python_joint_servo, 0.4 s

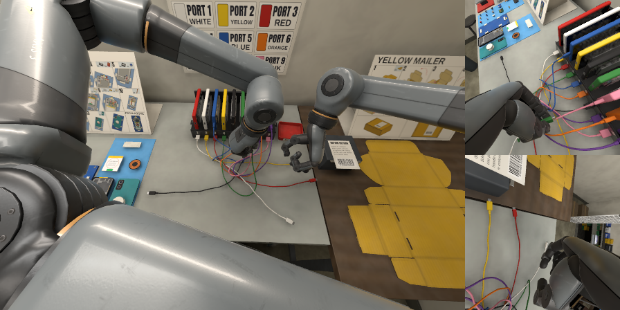R joints 87 58 -95 99 -56 83 -19, 410 -48 142, -18 64 -74, -58 -68 -45, 8, tips 17 30 107, 25 64 110, 6 44 75, -13 40 66. L joints 101 55 -102 113 -86 75 13, 437 65 126, 33 -38 -86, 34 -80 48, 0, tips 15 -38 123, 24 -55 126, 6 -53 124, -14 -43 57. Torso joints 636. Base. Head 18 58. Camera 116 22 576, 51 17 -84, 31 -95 0
right.servo_j([1.516, 1.019, -1.653, 1.727, -0.970, 1.444, -0.335])
right.gripper.move(0.008)
right.move_thumb(0.017, 0.030, 0.107)
right.move_index(0.025, 0.064, 0.110)
right.move_middle(0.006, 0.044, 0.075)
right.move_ring(-0.013, 0.040, 0.066)
left.servo_j([1.756, 0.960, -1.776, 1.979, -1.496, 1.301, 0.229])
left.gripper.move(0.000)
left.move_thumb(0.015, -0.038, 0.123)
left.move_index(0.024, -0.055, 0.126)
left.move_middle(0.006, -0.053, 0.124)
left.move_ring(-0.014, -0.043, 0.057)
torso.move(0.636)
base.move(0.000, 0.000, 0.000)
head.move(0.318, 1.005)

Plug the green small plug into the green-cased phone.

right.servo_j([1.489, 1.114, -1.706, 1.855, -0.899, 1.351, 0.004])
right.move_index(0.026, 0.064, 0.110)
right.move_middle(0.006, 0.044, 0.076)
left.servo_j([1.772, 0.697, -1.856, 1.640, -1.413, 1.605, 0.088])
left.move_thumb(0.020, -0.063, 0.113)
left.move_index(0.023, -0.038, 0.119)
left.move_middle(0.006, -0.043, 0.119)
left.move_ring(-0.014, -0.043, 0.056)
torso.move(0.634)
